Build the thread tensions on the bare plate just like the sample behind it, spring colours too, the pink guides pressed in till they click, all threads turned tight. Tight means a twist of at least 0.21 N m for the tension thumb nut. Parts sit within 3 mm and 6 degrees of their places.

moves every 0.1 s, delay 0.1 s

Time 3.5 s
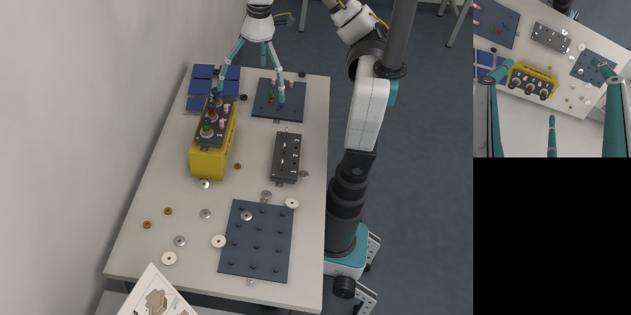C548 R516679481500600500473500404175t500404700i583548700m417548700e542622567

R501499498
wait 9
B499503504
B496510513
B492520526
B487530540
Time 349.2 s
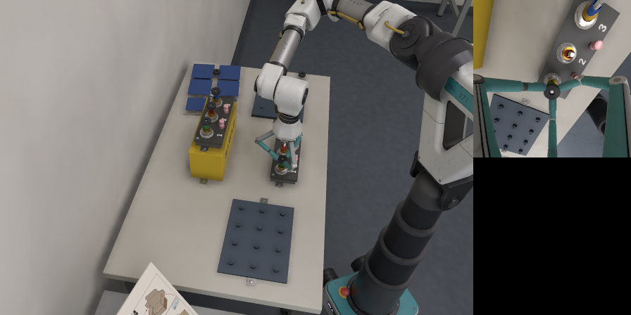C548 R541754473500600500591500459022t500483666i514509666m486510666e567652552

R500497499500535500500
R500497499500531500500e501494501
R500497499500528500500i482486489m517486487
R500497499500524500500
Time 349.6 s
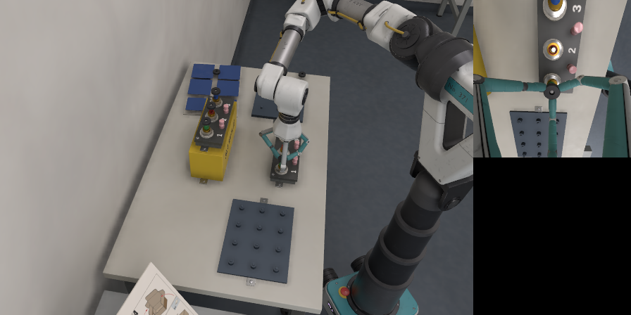C548 R541754473500600500574500433022t500483666i514509667m486509666e567651552

R500497499500517500500
hold
hold
hold
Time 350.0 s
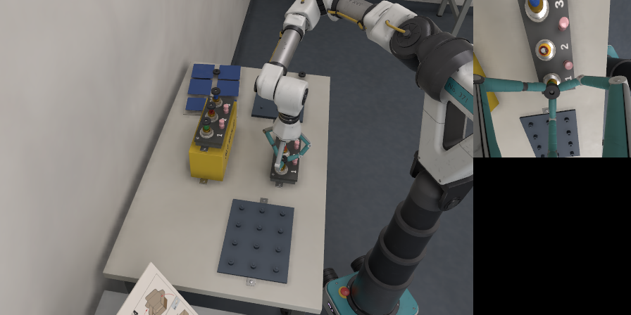C548 R541754473500600500563500423022t500482666i514509667m486509666e567651552

hold
R500497499500522500500
R500497499500541500500
R500497499500541500500m517485486
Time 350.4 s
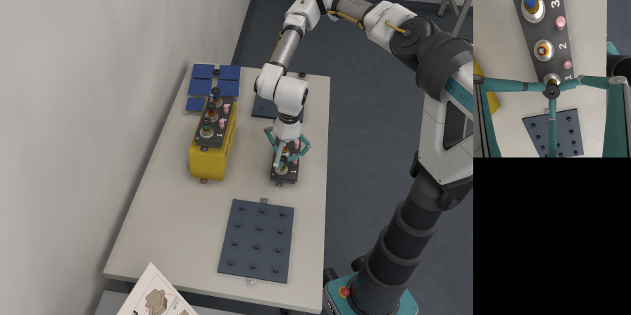C548 R541754473500600500543500410022t500482666i514509667m486509666e566651552

hold
hold
hold
hold
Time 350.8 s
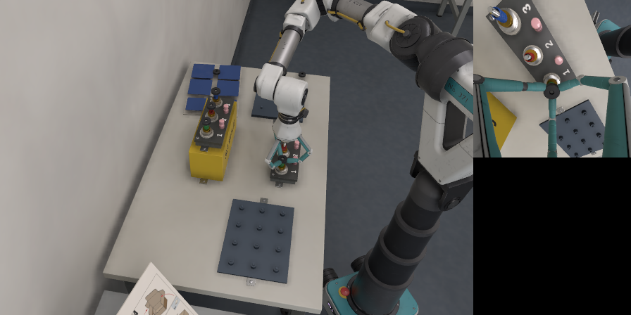C548 R541754473500600500529500404022t500482666i514509667m486509666e567651552

hold
R500497499500522500500
R500497499500541500500
R500497499500541500500
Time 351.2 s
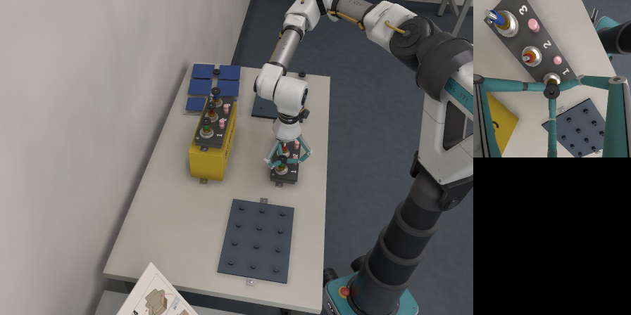C548 R540754473500600500512500401022t500482666i514509667m486509666e567651552

hold
R500497500500511501500
hold
hold
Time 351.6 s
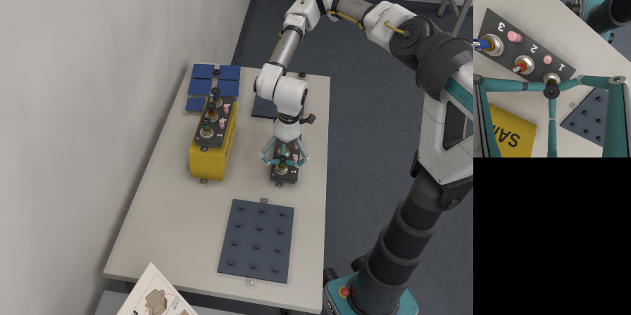C548 R540754473500600500489500401022t500482666i514509667m486509666e567651552

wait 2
R500497500500499500500t500508496i491493495m509492493
R500497500500497500500t500499500i499500500m501500500
R500497500500496500500i500500501m499500500
R501498500500492500500t500499500i501500500m499501500
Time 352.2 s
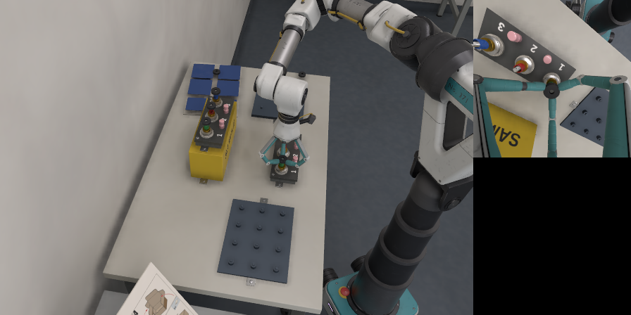C548 R540753473500600500491500400026t500480667i516510668m484510667e567651552

R501498500500474500500t500499499i501500499m498501499
R501499500500453500500t500498500i501501499
R501499500501437500500t500497500i502501499m497501500
R502499500501429500500
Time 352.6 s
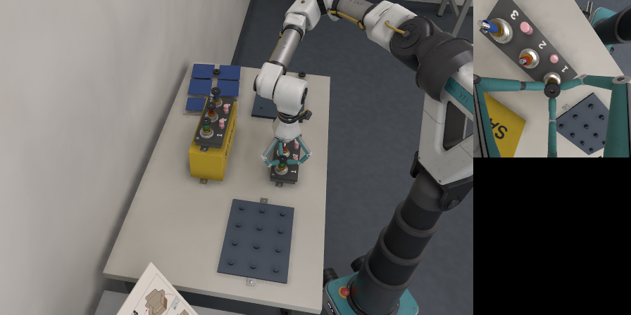C548 R540753473500600500529500404030t500478666i518512667m483510666e567651552

R502499499500427500500t500500499
R502499499500426500500t500501500i502500500m499501500
R502498499500425500500m499501500
R502498499500425501500t500500501
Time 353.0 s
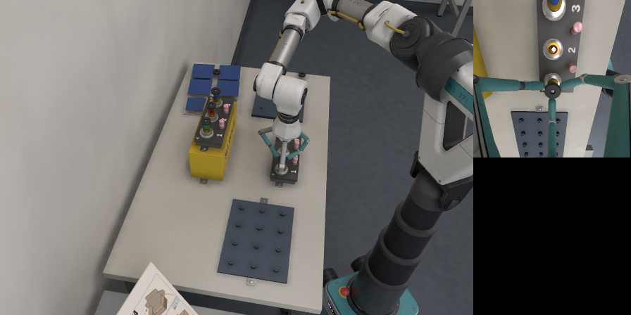C548 R540753473500600500589500455033t500477666i520511667m481511667e567651552

R502498499500425500500t500499501m499500501
R501499499500426500500
R501499499500426500500
R501499499500426500500
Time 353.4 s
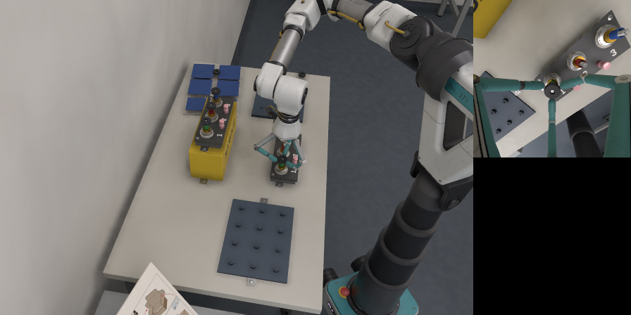C548 R540753473500600500590500543034t500477667i520511667m480512668e567651552

R501499499500425500500
R502499499500425500500
R501499499500425500500e500493502
R501499499500430500500
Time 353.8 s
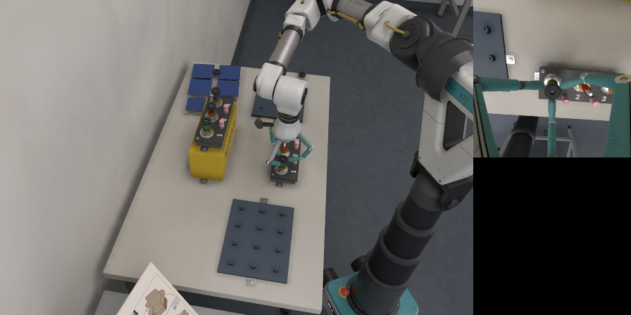C548 R540753473500600500530500595034t500477667i520511667m480512668e566651552

R501498500500449500500
R502499499500470500500
hold
R502499499
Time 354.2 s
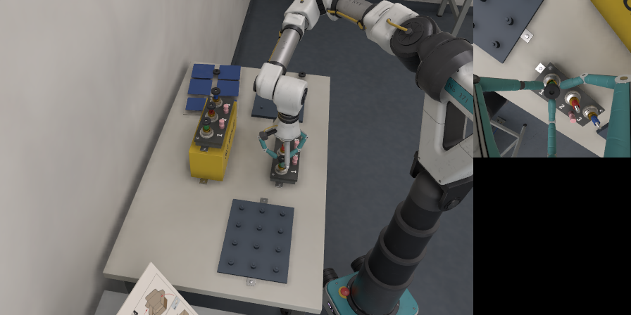C548 R540753473500600500495500600034t500477667i520512667m480512668e566650552

hold
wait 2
R501499499500502500500t500505500i496498500m505498500
R501499499500503500500
R501499499500504500500t500505500i496498500m505497500
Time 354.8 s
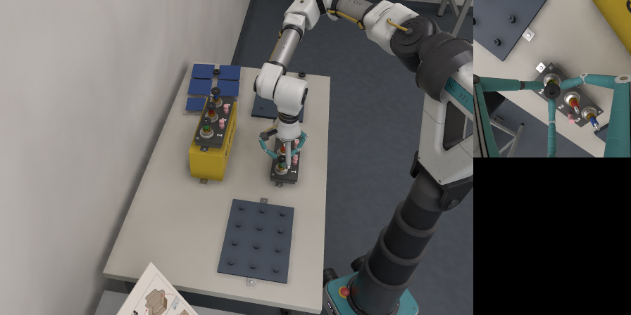C548 R540753473500600500495500600029t500480667i519510667m482511668e566650552

R501499499500504500500t500501500i496498500m500500499
R501499499500504500500t500506497i493496497m507495496
R501499499500506500500t500512492i486492491m515491490
R502499499500514501500t500513492i485492491m516490490
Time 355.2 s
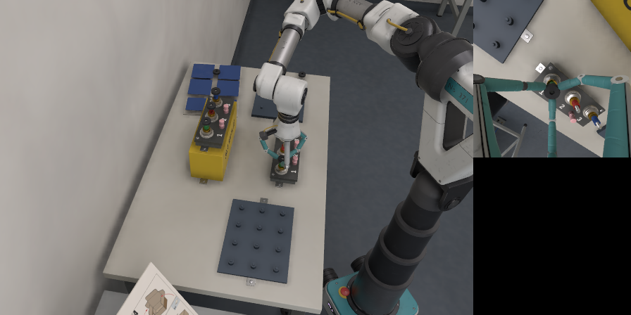C548 R540753473501600500500500600024t500482667i516509667m483510667e566650552

R502498499500522501500t500511493i487493492m515491491
R502498499500526501500t500510495m515491492
R502498499500524500500
R501498499500521500500i486493492
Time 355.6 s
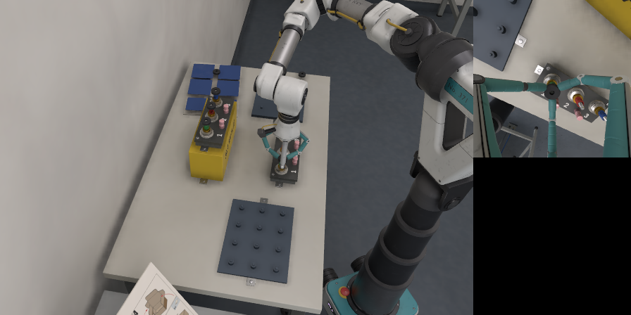C548 R540753473500600500521500598024t500483666i516509667m484510667e566650552

R501498499500519500500
R501498499500517500500
R502498499500515501500
R502498499500513501500
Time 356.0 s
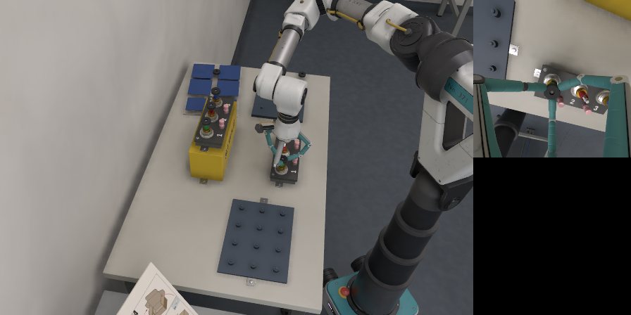C548 R540753473501600500541499591024t500483666i516509667m484510667e566651552

R502498499500512501500
R501498499500511500500
R501498499500510500500
R501498499500509500500
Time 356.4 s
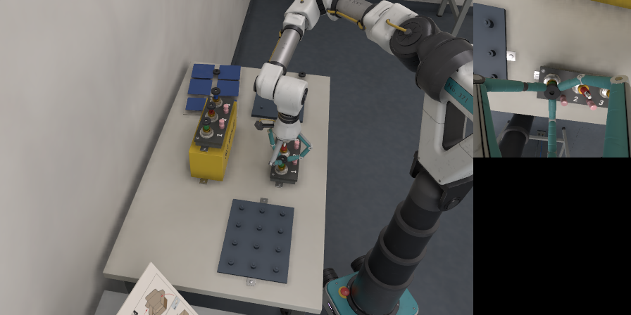C548 R540753473500600500554500584024t500483666i516509667m484510667e566651552

R502498499500507501500
R502498499500505501500
hold
R501498499500501500500
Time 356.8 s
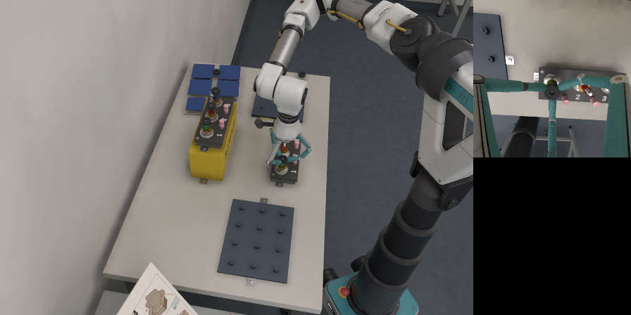C548 R540753473500600500559500581024t500483666i516509667m484510667e566650552

hold
Ri485494492
hold
hold
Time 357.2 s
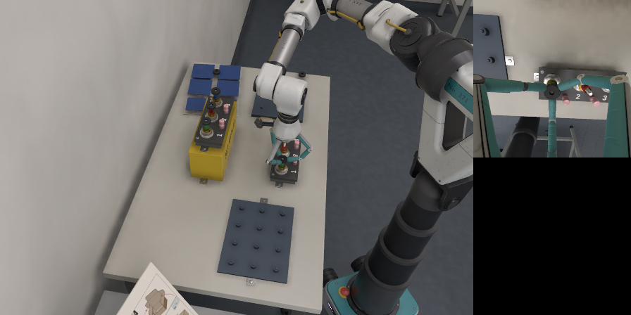C548 R540753473500600500560500580024t500483666i516509667m483510667e566651552

hold
R502497498
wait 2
R502497498500522500500
R502497499500541500500t500511494i483492490m517490490
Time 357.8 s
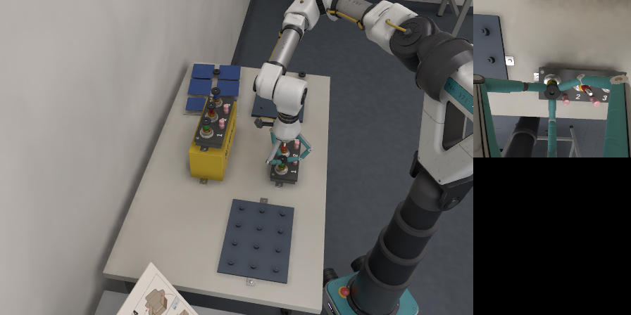C548 R540753473500600500562500578024t500483666i516509667m484510667e566651552

R502497499500541501500t500513493i481491488m519489488
R501497498500527501500t500514492i479490487m521487487
R501497498t500513493i481492488m519489489
Rt500510495i484493490m516490491
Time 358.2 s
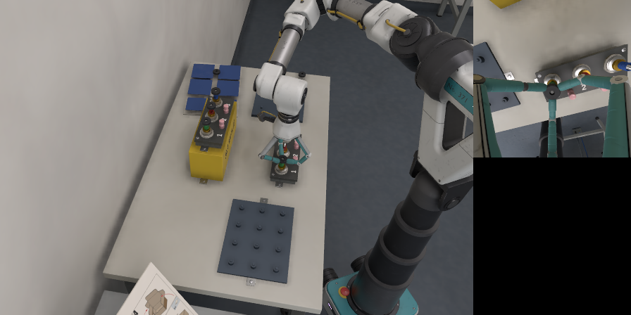C548 R540753473500600500586500552024t500483666i516509667m484510667e566651552

Rt500511494i482492489m518489490
Rt500513493i480491487m520488488
R501497498500512500500t500514492i479491486m521487487
R501497498500533500500
R501497498500542500500
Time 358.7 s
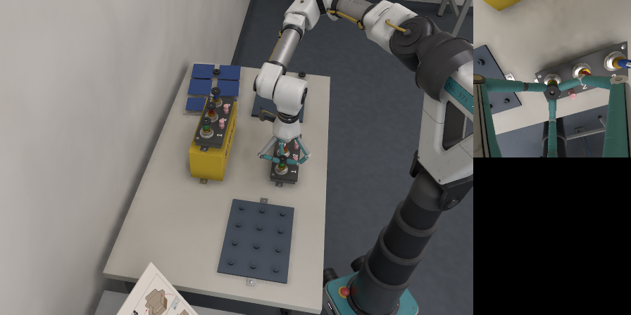C548 R540753473500600500589500546024t500484666i516509667m484510667e566651552

R502497498500534501500
hold
R501497498
R501497498501502500500
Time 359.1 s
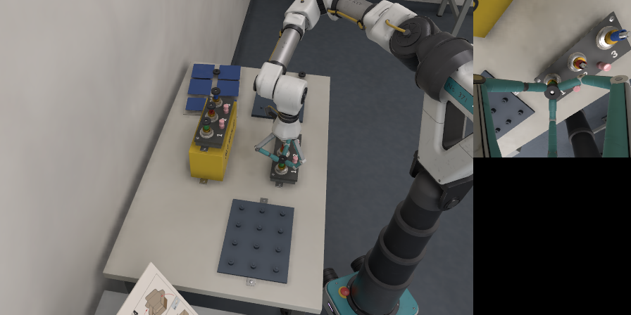C548 R540753473500600499599500513024t500484666i516509667m484511667e567650552

hold
hold
hold
R501497498500522501500
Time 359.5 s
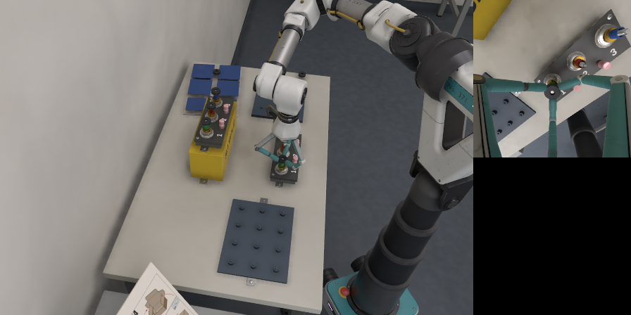C548 R540753473501600500599499513024t500484666i516509667m484511667e566651552

R501497498500541501500i477492486
R501497498500541501500
R501497498500527500500
hold
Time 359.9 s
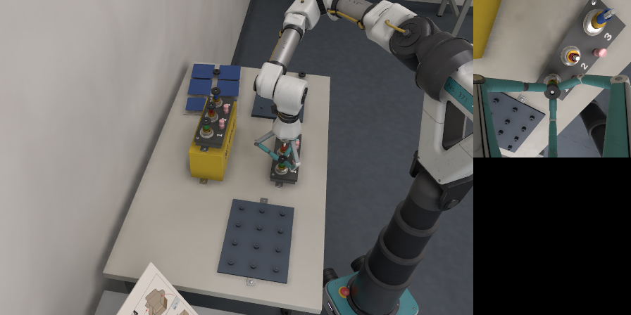C548 R540753473500600499597500477024t500484666i517508667m484511667e567651552

hold
Rt500513493i476494486m520485487
hold
R501497498501508501500
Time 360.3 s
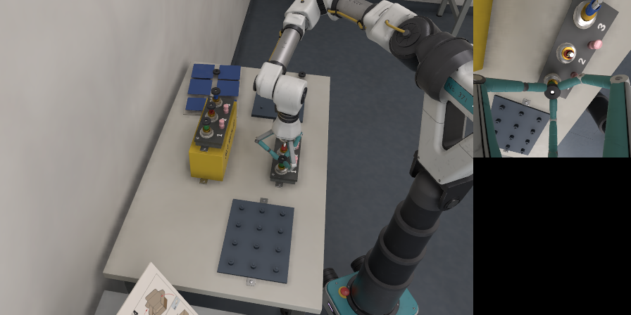C548 R540753473501600499596499474024t500484666i517508667m485512667e567651552

R501497498501521501500
R501497498501526500500i476494485m520484486
R501497498500521500500
hold
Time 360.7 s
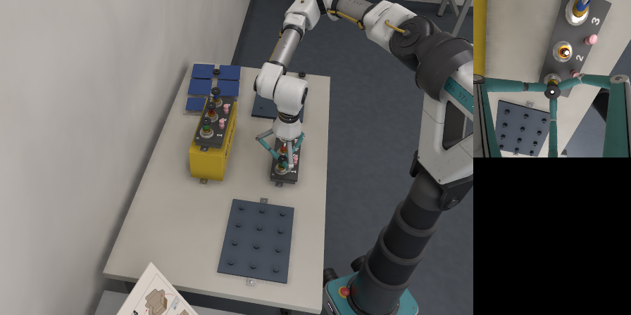C548 R540753473500600500590500456024t500483666i517508667m485512667e567651552

hold
hold
Ri476495485m518482486
R501497498501503501500
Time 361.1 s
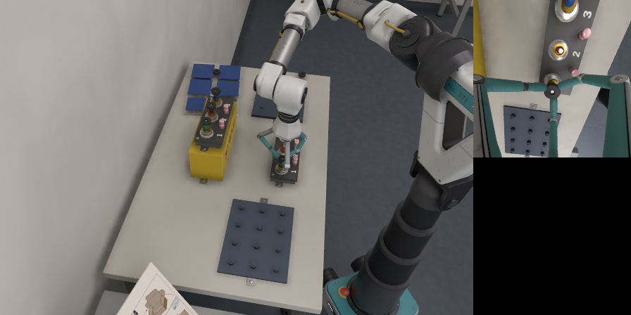C548 R540753473500600499587499451024t500483666i517508667m485512667e567651552

R501497498501514501500
R500497498501525500500
R500497498500524500500
R500497499500517500500i475496485
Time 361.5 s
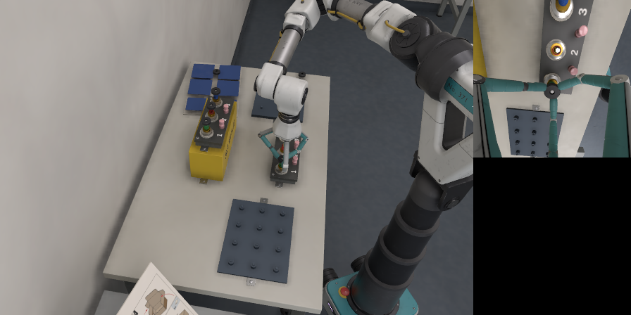C548 R540753473500600500579500439024t500483666i517508666m486512667e567651552

hold
hold
Ri475497485m517480486
hold
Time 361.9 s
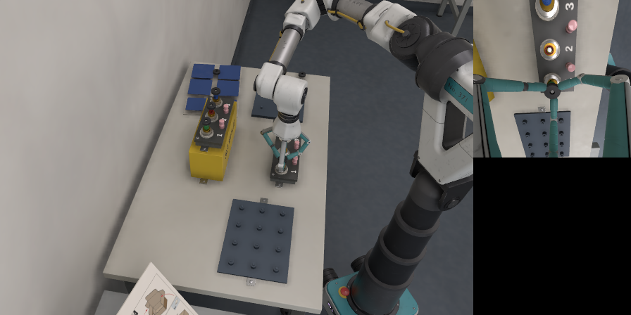C548 R540753473500600499573499432024t500483666i517508666m486512667e567651552

R500497499501508501500
R500497499501521500500
R500497498501526500500
R500497499500521500500
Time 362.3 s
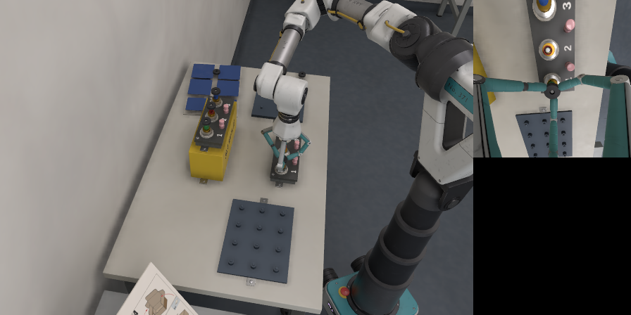C548 R540753473500600500565500424024t500483666i516509666m486512667e567651552

Ri476496486m516479486
hold
hold
hold
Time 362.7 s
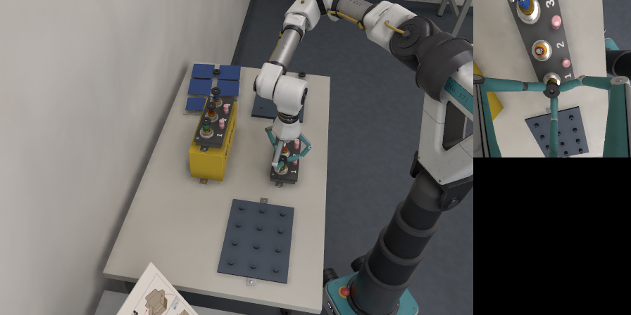C548 R540753473500600499555499416023t500482667i515511666m487512667e567651552

Rt500511494i483494490m514488490
Rt500504498i494498497m504494497
Rt500499500i500500501m499500500
Rt500498500i501500500m498500500
Rt500498500i501501500m497500500
R502499499t500498500i501501499m498500500
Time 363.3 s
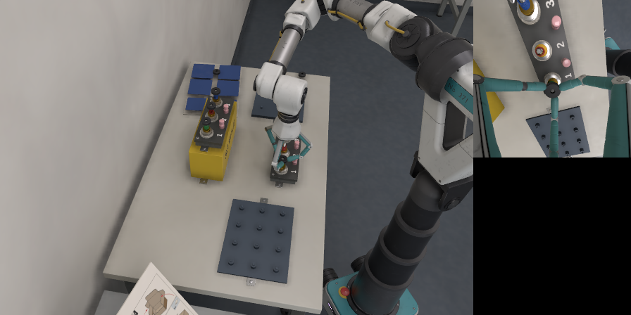C548 R540753473500600500554500416027t500480667i517512667m486514668e567651552

Rt500496500i502502499m496502500
Rt500497500i502502499
Ri502501500m496501500
Ri501499501m497499500
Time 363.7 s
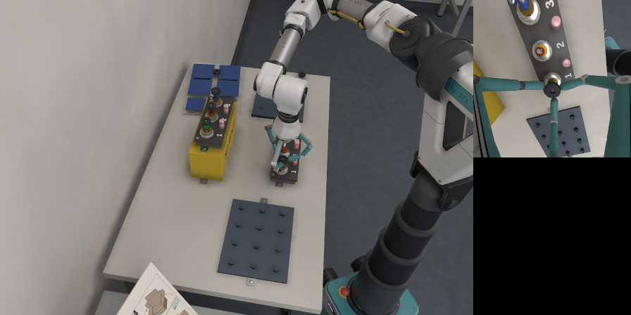C548 R540753473500600500554500416035t500477667i519514666m481515668e567651552

R501497499t500499501i501499501m498498500
R502487501i501499501m499498500
R502476505500498500500
R506474517500493500500
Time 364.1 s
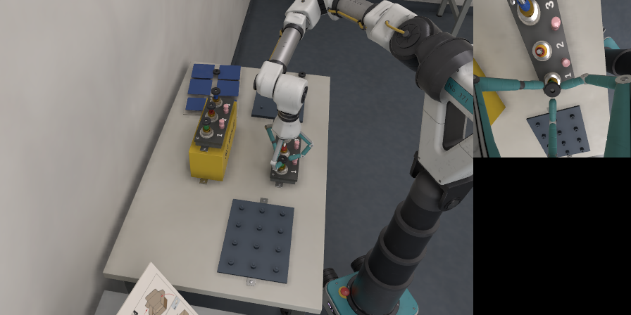C548 R540749474500600500555499416036t500476668i521512667m479513668e568649553

R509479532501486500500
R513488548500479500500e544447519
R515495560500474500500
R516499566500471500500
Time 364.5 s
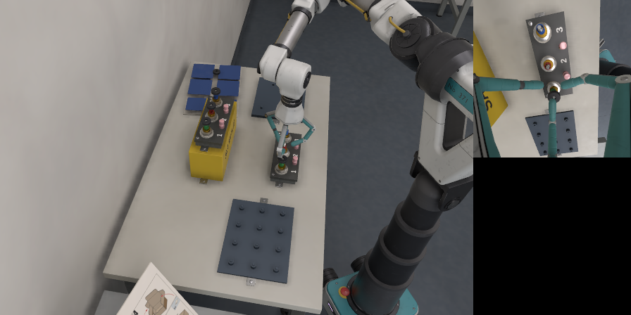C548 R544745489500600500572500431036t500476668i521512667m479513668e579635558

R517501569500470500500
R517501569500470501500
R518501570500470501500
R518502570500470501500
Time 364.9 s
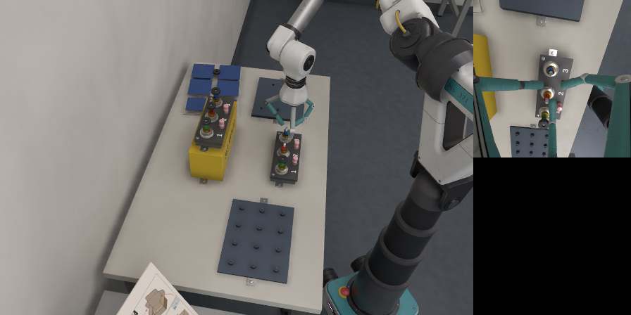C548 R548746508500600500589500454036t500476668i521512667m479513668e594617559

R518503570500470500500
R517504570500470500500e530474495
R516505570501469500500e530483498
R516505570500469501500
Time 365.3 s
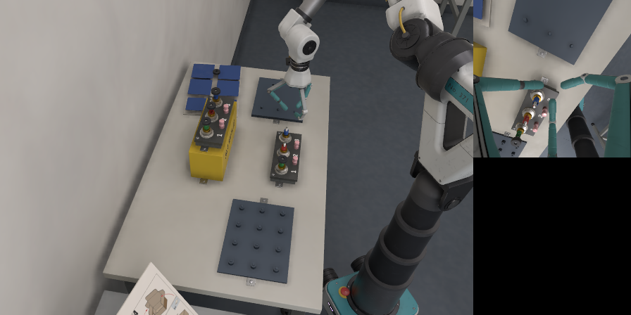C548 R554748530501600500599499485036t500476668i521512667m479513668e604606557

R517506569500469501500
R517507569500470501500
R517508568501470500500
R517509569501469500500e528519506
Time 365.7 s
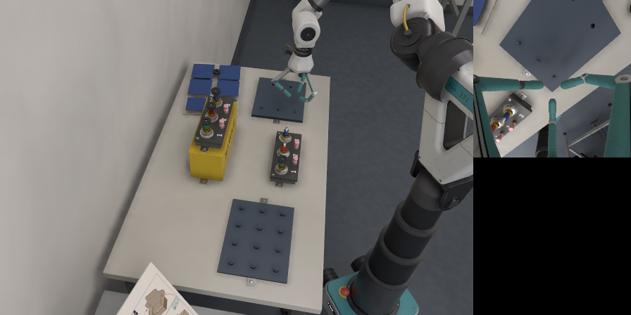C548 R559750553500600499598500518036t500476668i521512667m479513668e613606558

R517510568501469500500e528525507
R517511568500469500500e528531508
R517511568500470501500e524534508
R517511568500470500500e519537508
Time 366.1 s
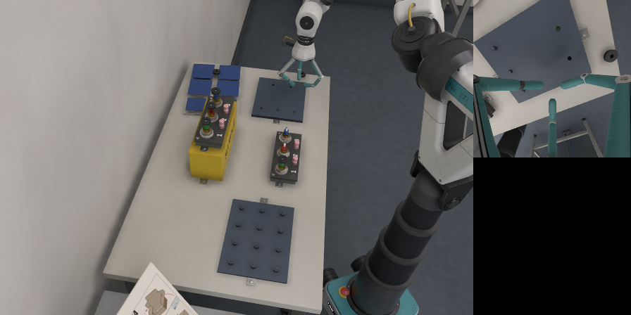C548 R565754578500600499585500553036t500476668i521512667m479513668e623613560

R517512567501470500500
R516512566501470500500
R515513564501471500500
R512516553501476500500
